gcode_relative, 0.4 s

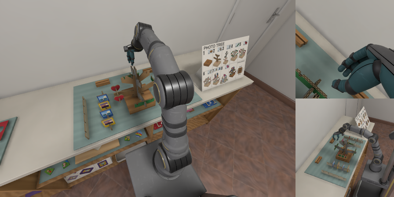R 573 -6 216, -3 12 -99, 100 8 -2, 17, tips 13 25 105, 18 54 105, 3 55 106. Base. Head -23 51. Camera 10 129 577, 58 -25 -78, -39 -92 0

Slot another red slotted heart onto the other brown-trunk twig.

G91 G1 X-5.3 Y-87.1 Z-26.2 A2.5 B-0.1 C-1.1 S17.1
